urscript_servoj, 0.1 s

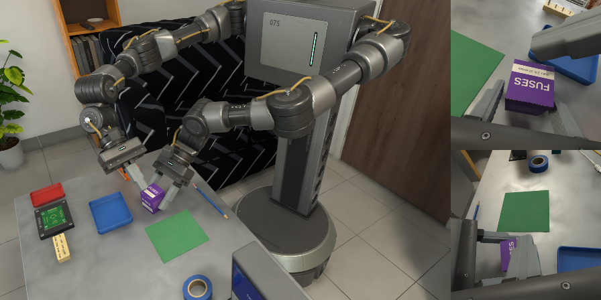R joints 80 19 -83 47 -58 32 -143, 691 -91 88, 6 76 -65, 100 -8 0, 0. L joints 76 -9 -100 66 -53 -55 -32, 663 -85 23, 76 -4 -65, -5 -100 0, 60. Torso joints 691. Base. Camera 1022 450 624, -64 -51 -58, -63 78 0
servoj([1.3875, 0.3349, -1.4492, 0.8216, -1.0076, 0.5642, -2.4872]) # right
rq_move(255) # right
servoj([1.3315, -0.1590, -1.7509, 1.1478, -0.9216, -0.9598, -0.5624]) # left
rq_move(116) # left
set_torso([0.691])
set_base([0.000, 0.000, 0.0000])

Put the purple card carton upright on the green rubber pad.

servoj([1.3724, 0.4369, -1.3351, 1.0101, -1.0156, 0.4204, -2.3548]) # right
servoj([1.3323, -0.1594, -1.7497, 1.1471, -0.9232, -0.9595, -0.5625]) # left
set_base([0.000, 0.000, -0.0001])
